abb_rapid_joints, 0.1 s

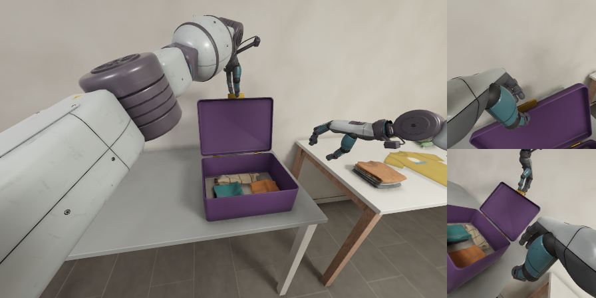R joints 104 88 -72 107 103 -32 -15, 728 -472 1064, 37 18 -91, 82 41 41, 60, tips 21 18 153, 30 98 155, 6 98 155. L joints 133 -11 -75 23 68 -69 39, 1023 -180 1233, 4 -17 -98, -100 -1 -4, 38, tips 22 -29 153, 30 -87 155, 6 -88 154. Torso joints 404. Base. Head -8 30. Camera 237 -12 1380, 86 -12 -50, -14 -99 0
T_ROB_R: MoveAbsJ [103.7,87.7,-71.6,106.7,102.8,-32.1,-14.6], vmax, fine, tool0;
T_ROB_R: g_MoveTo 59.8;
T_ROB_R: Set_thumb [21.5,18.0,153.3];
T_ROB_R: Set_index [30.1,98.2,154.7];
T_ROB_R: Set_middle [5.6,98.3,154.6];
T_ROB_L: MoveAbsJ [132.9,-10.5,-74.7,23.4,67.8,-69.4,38.8], vmax, fine, tool0;
T_ROB_L: g_MoveTo 38.1;
T_ROB_L: Set_thumb [21.7,-29.2,153.0];
T_ROB_L: Set_index [29.9,-87.2,154.6];
T_ROB_L: Set_middle [6.0,-88.2,154.5];
Set_torso [403.9];
Set_base [0.0,0.0,0.0];
Set_head [-7.9,30.0];

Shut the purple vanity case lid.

T_ROB_R: g_MoveTo 60.4;
T_ROB_R: Set_thumb [21.7,17.7,153.3];
T_ROB_R: Set_index [30.0,98.5,154.7];
T_ROB_R: Set_middle [5.7,98.7,154.5];
T_ROB_L: MoveAbsJ [132.7,-11.1,-74.5,22.2,67.9,-69.4,38.2], vmax, fine, tool0;
T_ROB_L: g_MoveTo 34.6;
T_ROB_L: Set_thumb [21.5,-30.0,152.9];
T_ROB_L: Set_index [30.0,-85.5,154.6];
T_ROB_L: Set_middle [6.0,-86.2,154.5];
Set_base [0.0,0.2,0.0];
Set_head [-8.0,30.0];
